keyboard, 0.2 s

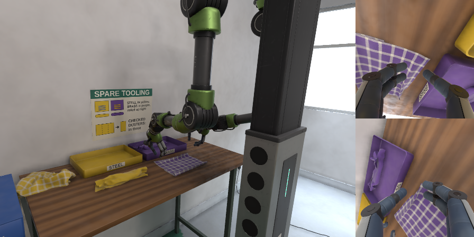R 109 403 1252, -42 82 38, 84 51 -19, 30, tips 0 -24 145, 12 23 146, -12 24 147. L -93 442 1120, 18 96 21, -79 1 62, 30, tips 0 24 145, 12 -23 146, -12 -23 146. Base. Camera 1344, 1 21 98, 100 -4 0

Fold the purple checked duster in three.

R> d3 r2 s1 q6 l1 L> r2 s2
